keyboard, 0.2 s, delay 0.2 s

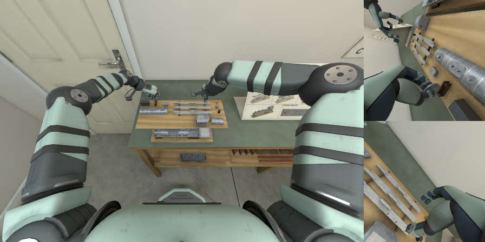R 120 469 466, 1 100 0, 0 0 100, 58, tips 13 4 105, 20 74 105, 5 75 105, -8 34 55. L -168 530 540, -1 95 31, -100 0 -1, 3, tips 13 -31 104, 20 -46 106, 6 -47 105, -8 -34 49. Base. Head 0 55. Camera 1453, 0 82 57, 100 0 0

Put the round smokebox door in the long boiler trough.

L> d5 r11 s30 j3 x3
